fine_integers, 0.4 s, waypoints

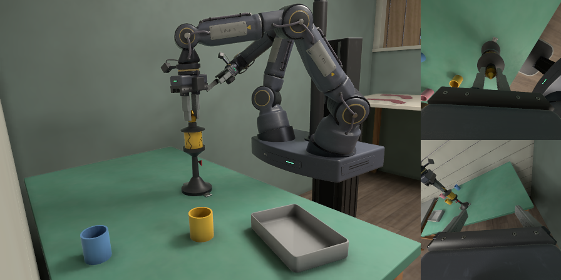R 224 -378 295, 86 20 -46, 5 -95 -32, 110. L 552 30 237, 0 0 -100, -94 -33 0, 24. Base. Camera 940 815 375, -48 -84 -24, -86 51 -5
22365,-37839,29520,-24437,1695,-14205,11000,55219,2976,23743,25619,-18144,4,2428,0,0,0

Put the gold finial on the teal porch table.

22360,-37836,29510,-24431,1687,-14222,11000,55169,3015,24058,29749,-10199,-28,1938,-5,-4,-1
